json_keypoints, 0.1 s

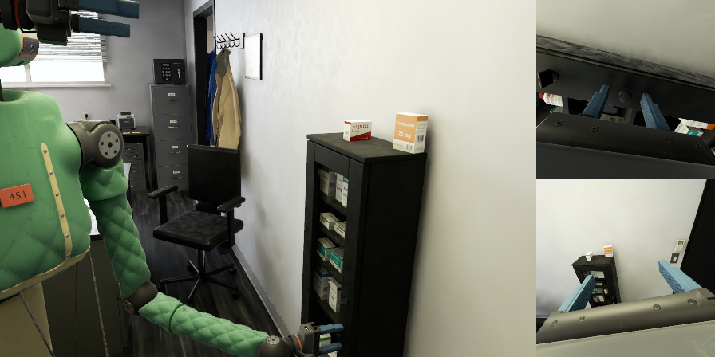R 567 -87 1648, 64 76 -11, 77 -62 15, 110. L 773 460 798, 70 72 0, 0 0 -100, 56. Camera 1036 -561 1591, -42 86 -28, 90 44 1
{"right": {"points": [490.4, -178.0, 1661.9, 517.5, -46.3, 1638.4, 617.1, -127.4, 1658.5]}, "left": {"points": [689.6, 374.6, 797.9, 773.3, 460.7, 760.3, 773.4, 460.3, 836.3]}}

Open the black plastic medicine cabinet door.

{"right": {"points": [489.9, -178.3, 1662.0, 517.0, -46.6, 1638.5, 616.6, -127.7, 1658.7]}, "left": {"points": [694.9, 382.8, 799.0, 778.7, 468.8, 761.1, 778.8, 468.5, 837.1]}}
